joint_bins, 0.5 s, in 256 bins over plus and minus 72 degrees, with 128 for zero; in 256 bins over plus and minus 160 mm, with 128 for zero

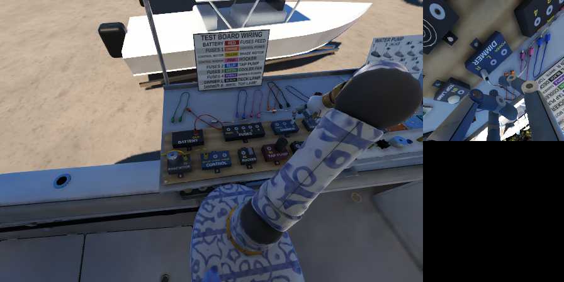R joints 53 26 2 95 31 54 -87, 466 -335 124, 43 15 -89, 84 29 45, 29, tips 0 28 102, 17 10 146, -17 10 147. Torso joints 535. Base. Head -8 55. Camera 12 141 649, 57 -8 -82, -14 -99 0

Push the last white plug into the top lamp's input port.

80 110 114 134 86 134 247 51 128 128 128 128 128 128 128 128 128 128 128 128 128 128 128
